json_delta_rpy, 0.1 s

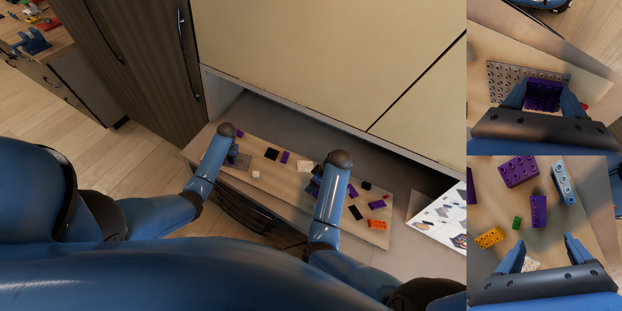R 476 -263 829, 0 0 -100, -80 59 0, 77. L 533 147 792, 0 0 -100, 4 100 0, 62. Base. Camera 96 16 1595, 50 12 -86, 23 -97 0

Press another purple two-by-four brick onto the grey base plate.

{"left": {"grip": 0.78}}
